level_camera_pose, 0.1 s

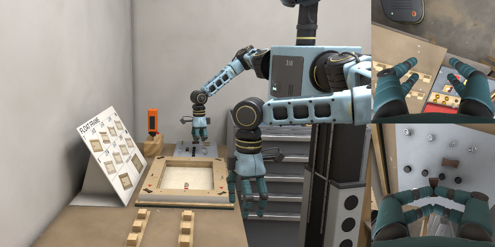R 71 459 1591, 3 100 -3, -17 3 99, 1, tips 19 -8 109, 19 10 110, -19 6 108, -19 -7 108. L 146 367 754, 0 100 0, 24 0 -97, 59, tips 18 38 131, 19 -38 131, -19 -38 131, -19 38 131. Base. Camera 503, 0 22 98, 100 -1 0
R518615648503600497483503599001t500500500i500500500m500500500r500500500 L537592438500600500524500403059t500500500i500500500m500500500r500500500 B500500500

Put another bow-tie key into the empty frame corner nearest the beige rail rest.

R521615628505600494476507597000t500502499i500496497m500498499r500502499 L537592438500600500524500403060i500499500
